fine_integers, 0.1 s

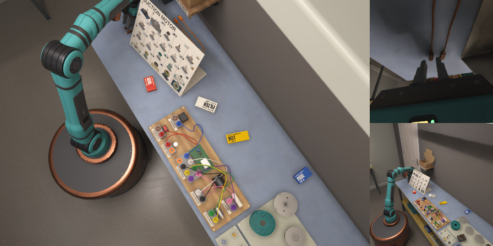R 703 146 35, -50 13 -85, -24 -97 0, 24. Base. Camera 184 -614 1268, 19 14 -97, 57 -82 -1
70281,14635,3474,-29419,3599,8230,2379,0,0,0

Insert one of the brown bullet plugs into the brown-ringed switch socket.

70238,14711,1660,-29406,3653,8215,2379,-3,6,1
